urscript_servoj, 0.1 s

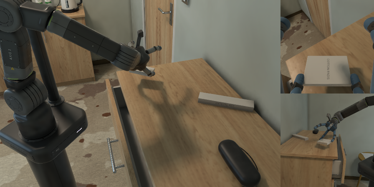R joints -6 4 19 116 -114 -68 -151, 318 375 112, -24 84 -49, 70 -20 -68, 140, tips 0 -84 146, 83 0 147, 4 73 150, -73 -4 150. Camera 803 -414 599, -44 68 -58, 86 52 -4
servoj([-0.1034, 0.0743, 0.3388, 2.0266, -1.9826, -1.1818, -2.6418])
rq_move(16)
set_thumb([0.000, -0.084, 0.146])
set_index([0.083, 0.000, 0.147])
set_middle([0.004, 0.073, 0.150])
set_ring([-0.073, -0.004, 0.150])

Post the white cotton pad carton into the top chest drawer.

servoj([-0.1009, -0.0867, 0.3333, 2.0380, -2.1076, -1.1386, -2.3349])
rq_move(42)
set_index([0.084, 0.000, 0.146])
set_middle([-0.002, 0.063, 0.151])
set_ring([-0.063, 0.003, 0.152])
